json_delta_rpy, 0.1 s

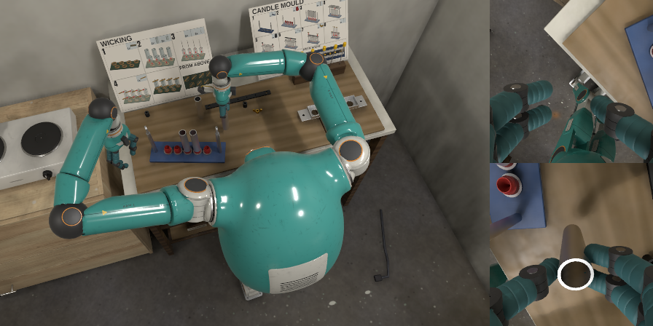R 417 65 1030, 1 1 -100, 96 -29 0, 16, tips 0 -16 145, 12 18 147, -12 16 146. L 273 416 1109, -6 1 -100, 69 -72 -5, 31, tips 0 24 145, 12 -23 147, -12 -24 146. Base. Camera -417 200 2193, 46 -11 -88, -27 -96 -2

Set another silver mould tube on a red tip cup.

{"right": {"position": {"x": -3.2, "y": 20.4, "z": 4.7}, "grip": 0.02, "index": {"index_x": 0.0, "index_y": -1.3, "index_z": -0.7}}}
